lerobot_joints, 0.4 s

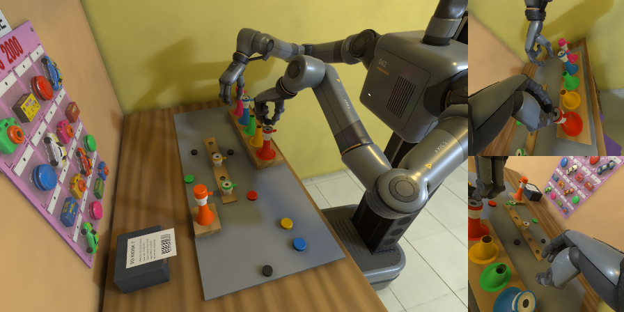R joints 28 64 -14 116 73 -76 8, 576 -253 166, -1 2 -100, 83 55 0, 33, tips 17 22 124, 26 71 125, 6 72 125, -13 40 66. L joints 55 36 -45 124 54 -83 32, 491 -55 184, 1 -1 -100, -64 77 -2, 17, tips 17 -30 123, 25 -63 125, 6 -63 125, -13 -42 58. Torso joints 623. Base. Camera 702 615 626, -10 -75 -65, -99 16 -3
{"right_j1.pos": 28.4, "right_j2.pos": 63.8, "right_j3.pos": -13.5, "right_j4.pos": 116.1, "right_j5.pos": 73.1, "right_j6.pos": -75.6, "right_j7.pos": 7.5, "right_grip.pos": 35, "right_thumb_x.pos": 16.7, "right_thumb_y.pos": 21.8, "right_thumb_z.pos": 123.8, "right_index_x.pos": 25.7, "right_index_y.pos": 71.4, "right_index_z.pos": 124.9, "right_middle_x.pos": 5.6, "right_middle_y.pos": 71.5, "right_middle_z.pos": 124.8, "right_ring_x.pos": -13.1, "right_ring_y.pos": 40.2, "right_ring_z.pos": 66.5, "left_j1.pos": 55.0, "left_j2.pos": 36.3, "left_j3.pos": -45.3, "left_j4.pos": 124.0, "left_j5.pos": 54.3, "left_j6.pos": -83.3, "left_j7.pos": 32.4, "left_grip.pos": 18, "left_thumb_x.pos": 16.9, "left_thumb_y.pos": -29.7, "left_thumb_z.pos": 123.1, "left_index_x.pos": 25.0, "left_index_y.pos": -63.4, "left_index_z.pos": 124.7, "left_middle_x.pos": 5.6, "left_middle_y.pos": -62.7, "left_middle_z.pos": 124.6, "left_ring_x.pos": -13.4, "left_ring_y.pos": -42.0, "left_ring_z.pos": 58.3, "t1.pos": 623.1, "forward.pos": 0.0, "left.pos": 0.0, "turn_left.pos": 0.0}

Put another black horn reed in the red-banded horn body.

{"right_j1.pos": 28.4, "right_j2.pos": 63.8, "right_j3.pos": -13.5, "right_j4.pos": 116.1, "right_j5.pos": 73.1, "right_j6.pos": -75.6, "right_j7.pos": 7.5, "right_grip.pos": 35, "right_thumb_x.pos": 16.9, "right_thumb_y.pos": 21.7, "right_thumb_z.pos": 123.8, "right_index_x.pos": 25.7, "right_index_y.pos": 71.5, "right_index_z.pos": 124.8, "right_middle_x.pos": 5.6, "right_middle_y.pos": 71.2, "right_middle_z.pos": 124.4, "right_ring_x.pos": -13.1, "right_ring_y.pos": 40.6, "right_ring_z.pos": 66.5, "left_j1.pos": 52.6, "left_j2.pos": 36.6, "left_j3.pos": -47.3, "left_j4.pos": 124.1, "left_j5.pos": 51.5, "left_j6.pos": -81.0, "left_j7.pos": 31.9, "left_grip.pos": 2, "left_thumb_x.pos": 17.9, "left_thumb_y.pos": -40.5, "left_thumb_z.pos": 120.1, "left_index_x.pos": 25.0, "left_index_y.pos": -57.9, "left_index_z.pos": 123.0, "left_middle_x.pos": 5.6, "left_middle_y.pos": -58.2, "left_middle_z.pos": 122.9, "left_ring_x.pos": -13.4, "left_ring_y.pos": -42.6, "left_ring_z.pos": 57.5, "t1.pos": 623.1, "forward.pos": -0.1, "left.pos": 0.0, "turn_left.pos": 0.0}
